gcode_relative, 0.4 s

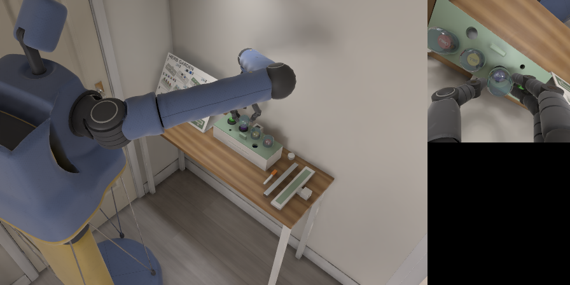R 777 -419 169, 1 0 -100, -24 97 0, 47, tips 0 -35 176, 15 35 178, -15 35 178. Base. Camera -535 -935 1441, 61 32 -72, 47 -88 0

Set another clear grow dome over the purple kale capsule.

G91 G1 X-0.7 Y0.5 Z-21.5 A0.0 B0.0 C0.0 S32.3
